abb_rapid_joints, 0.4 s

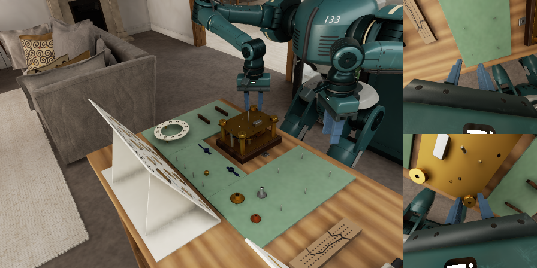R joints 105 25 -107 118 -83 74 -133, 348 -51 96, 0 0 -100, 69 -72 0, 34. L joints 113 66 -105 117 -79 91 -162, 394 286 170, 0 0 -100, -52 -85 0, 34. Torso joints 349. Base. Camera 976 634 621, -42 -72 -56, -82 56 -10
T_ROB_R: MoveAbsJ [104.7,24.5,-107.3,118.3,-83.2,74.2,-132.7], vmax, fine, tool0;
T_ROB_R: g_MoveTo 33.9;
T_ROB_L: MoveAbsJ [112.9,65.8,-104.9,116.8,-79.0,91.1,-161.7], vmax, fine, tool0;
T_ROB_L: g_MoveTo 33.9;
Set_torso [349.0];
Set_base [0.0,0.0,0.0];

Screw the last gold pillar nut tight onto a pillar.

T_ROB_R: MoveAbsJ [104.7,24.6,-107.3,118.3,-83.2,74.2,-133.0], vmax, fine, tool0;
T_ROB_R: g_MoveTo 0.0;
Set_base [-0.2,0.2,0.0];
